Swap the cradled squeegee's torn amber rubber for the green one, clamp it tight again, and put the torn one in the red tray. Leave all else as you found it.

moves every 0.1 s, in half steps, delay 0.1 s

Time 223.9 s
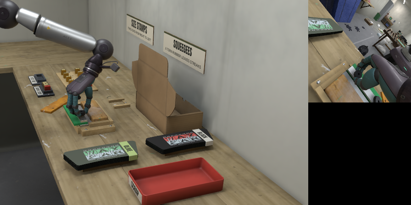C522 R443643574500600500429500429019t516528624i524562625m506563625r490543556l478542551e378562592

hold
R498500502500498500500t501509498i499497499m500495498
R498500502500488500500t500501500i500499500m500499500
R498500500500448500500t500498500i500502500m500502500
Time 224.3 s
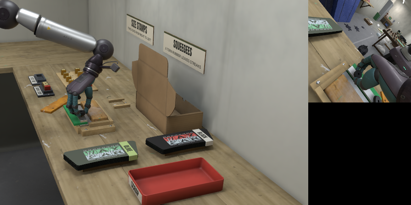C522 R443643574500600500429500429020t517528624i524563625m506563625r490543556l478542551e378562592

R498500500500404500500t500496500i500503500m500504500
R498500500500372500500i500503500
R498498500500356500500e418398500
R498498500500350500500
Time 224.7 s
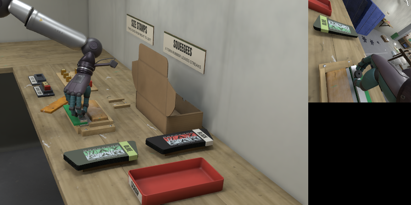C522 R443644574500600500464500407027t517524624i524566626m506567625r490543556l478542551e371553595

R498498500500350500500t499500500i500502500m500501500r500500503l500499501
R496498501500350500500r500497506l501498505
R496498501500352498500t499501500m500501500r500499504l500499504
R495498503500362498500t499501500m500501500r500498505l500499503
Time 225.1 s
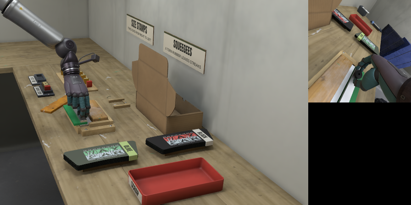C522 R444644574499600500555501417029t516524624i524568626m507568625r490541560l479540554e358538591

R496498501500378498500r500499505l500500502
R496498499500390498500r500498503
R497498497500400498500r500500502l501500502
R498496498500406498500e493512332
